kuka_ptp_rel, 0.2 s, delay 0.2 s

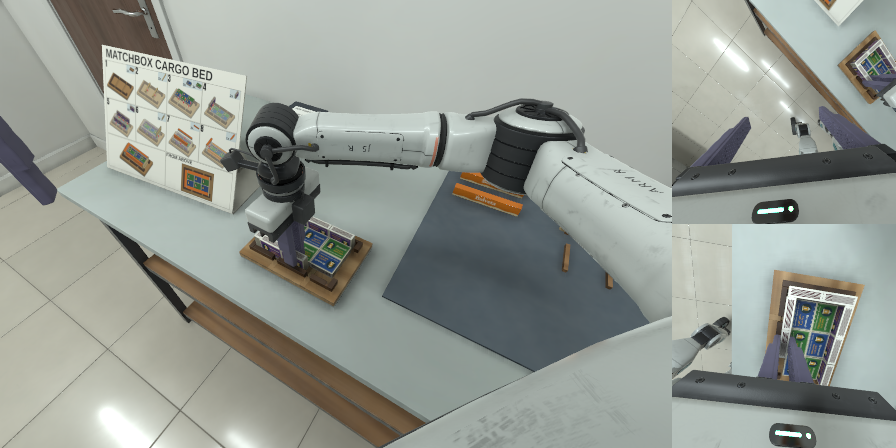R joints 77 23 -86 85 -101 88 24, 496 -87 53, 0 0 -100, 61 -79 0, 14. L joints 123 40 -107 85 -66 98 -137, 492 239 307, 0 0 -100, 0 -100 0, 128. Torso joints 382. Base. Head -22 48. Camera 143 -30 529, 62 -25 -74, -37 -93 0

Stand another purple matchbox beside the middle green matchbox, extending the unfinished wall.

R: PTP_REL {A1 0.09, A2 0.00, A3 0.04, A4 0.02, A5 0.07, A6 0.14, A7 0.02}
R: GRIP(21.9)
